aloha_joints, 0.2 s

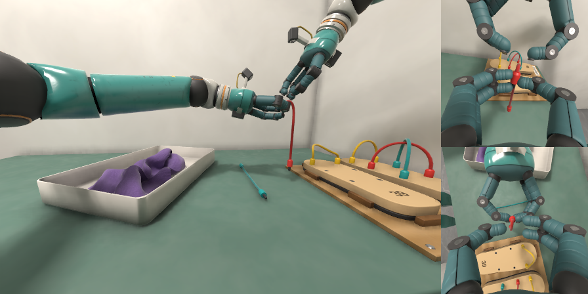R joints 132 64 -105 73 144 -71 26, 590 -143 208, 0 50 -87, 100 0 0, 24, tips 0 -21 130, 12 20 131, -12 20 131. L joints 90 34 -54 71 -44 44 -146, 585 -139 173, -2 -98 -20, -98 -2 19, 5, tips 0 12 128, 12 -10 130, -12 -10 129. Torso joints 422. Base. Camera 194 5 161, 98 5 -20, 6 -100 0
[1.566, 0.599, -0.938, 1.232, -0.773, 0.776, -2.545, 0.04, 0.000, 0.012, 0.128, 0.012, -0.010, 0.130, -0.012, -0.010, 0.129, 2.300, 1.116, -1.841, 1.282, 2.512, -1.243, 0.460, 0.19, 0.000, -0.021, 0.130, 0.012, 0.020, 0.131, -0.012, 0.020, 0.131, 0.422, 0.000, 0.000, 0.000]

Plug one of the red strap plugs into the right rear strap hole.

[1.567, 0.600, -0.939, 1.232, -0.773, 0.776, -2.544, 0.00, 0.000, 0.003, 0.122, 0.012, -0.001, 0.125, -0.012, -0.002, 0.125, 2.300, 1.117, -1.841, 1.283, 2.512, -1.243, 0.460, 0.19, 0.000, -0.022, 0.130, 0.012, 0.020, 0.131, -0.012, 0.019, 0.131, 0.422, 0.000, 0.000, 0.000]
